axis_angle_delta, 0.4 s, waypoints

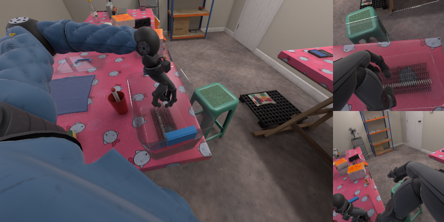R 430 -12 478, -3 73 -68, 100 6 2, 96, tips 17 -13 122, 29 106 124, 6 107 125, -18 107 121. L 414 230 121, -52 -5 -85, -83 26 49, 7, tips 17 -30 108, 25 -63 109, 6 -44 74, -13 -40 66. Camera 180 44 468, 51 36 -78, 57 -82 0

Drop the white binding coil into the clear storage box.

right position: 0.0 0.0 0.0; rotation: 0.15 -0.99 -0.06 0.1
left position: 0.5 -0.2 9.5; rotation: -0.13 0.94 -0.30 0.3; gripper: 2.7; thumb: 0.0 1.5 0.2; index: 0.1 -1.5 0.2; middle: 0.0 0.0 0.0; ring: 0.0 0.0 -0.1
